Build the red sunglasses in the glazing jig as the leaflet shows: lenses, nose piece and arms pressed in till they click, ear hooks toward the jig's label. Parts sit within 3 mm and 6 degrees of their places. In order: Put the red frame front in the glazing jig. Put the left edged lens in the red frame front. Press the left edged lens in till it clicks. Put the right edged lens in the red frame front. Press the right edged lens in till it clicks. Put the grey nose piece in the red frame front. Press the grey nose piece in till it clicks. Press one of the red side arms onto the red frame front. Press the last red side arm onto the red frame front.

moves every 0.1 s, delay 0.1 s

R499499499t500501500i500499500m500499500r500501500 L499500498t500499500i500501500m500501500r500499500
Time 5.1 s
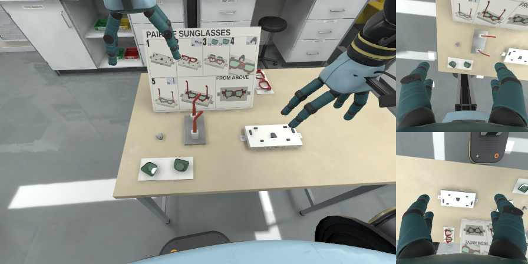C555 R564570314500600500401500484112t519434631i519566631m481566631r481434631e618539267 L468547339500600500599500516112t519566631i519434631m481434631r481566631e422506279

R496500504500501500500t500512500i500488500m500488500r500512500 L495505496t500488500i500512500m500512500r500488500
R492500511500503500500 L489513493
R484503525500508500500t500511499i500489499m500489499r500511499 L476525488499498500500t500489500i500511500m500511500r500489500
R475507538501514500500t500511499i500490499m500490499r500510499e480470529 L462537482498495499500t500489500i500511500m500511500r500489500
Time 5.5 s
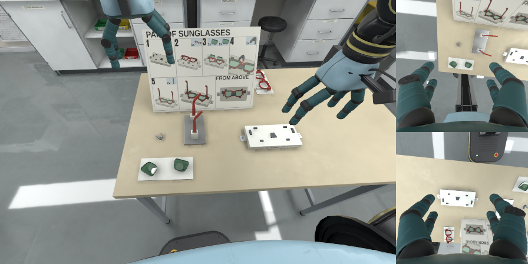C555 R563570316500600500401500485097t519444632i519557632m481557632r481443632e617537268 L467549338500600500599500516098t519557631i519442632m481442632r481558632e419506278

R469515548501519500500t500512500i500489500m500489500r500511500e473469537 L449544475497492499500t500489500i500511500m500511500r500489500
R468523550501521500500t500513500i500488500m500488500r500512500e469473539 L440546471496490499500t500489500i500511500m500511500r500489500
R473529541501518500500t500511500i500488500m500488500r500512500e473485534 L436542468495488498500t500489500i500511500m500511500r500489500
R482532528502513500500t500505500i500495500m500495500r500505500e482499526 L434538466494487498500t500489500i500511500m500511500r500489500
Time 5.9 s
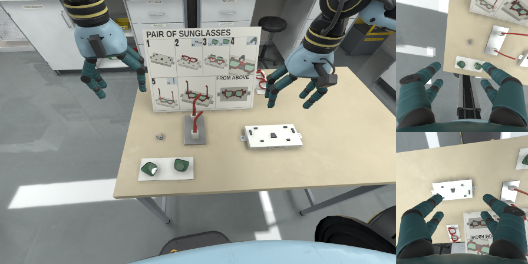C555 R553576333500600498400501508067t519460631i519543631m481543631r481457631e609526279 L449565330501600497597500525070t519542631i519456631m481456631r481544631e404510272

R491526515502508500500t500503500i500495500m500495500r500505500e492508516 L433534464493485498500t500496500i500510500m500510500r500490500
R497517506t500504500i500494500m500494500r500506500 L431531463493484498500t500495500i500504500m500504500r500495500
R499508501t500513498i500481497m500481497r500519497 L430529464493483498500t500499500r500500499e457536459
Rt500506499i500492499m500492499r500508499 L429528464493483497500t500490499i500513498m500513498r500488498e461541457
